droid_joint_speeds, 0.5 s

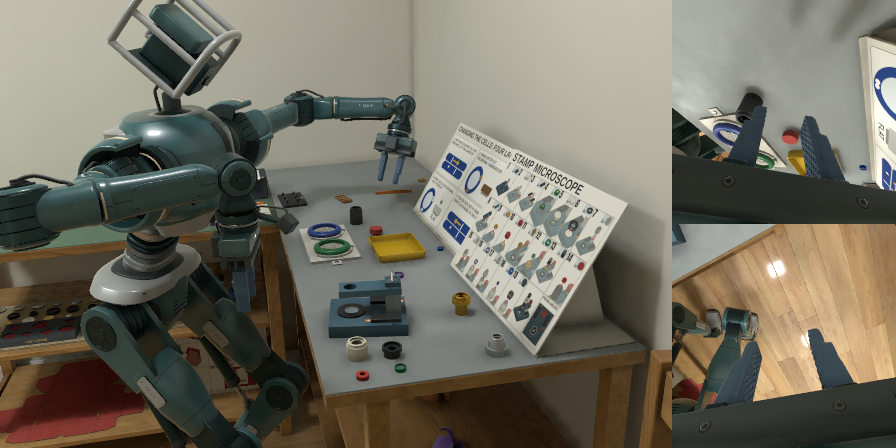R joints 130 76 -121 126 -78 92 29, 342 -320 149, 0 0 -100, 32 -95 0, 47. L joints 123 87 -125 72 -66 103 -108, 338 553 107, -14 -41 -90, 99 -10 -11, 35. Torso joints 301. Base. Camera 841 -1179 616, -34 88 -33, 94 34 -5

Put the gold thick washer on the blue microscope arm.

[0.00, 0.00, 0.00, 0.00, 0.00, 0.00, 0.00, 0.57, -0.10, -0.01, 0.10, -0.03, 0.01, 0.02, 1.77, 0.68, 0.000, 0.000, 0.000, 0.000]
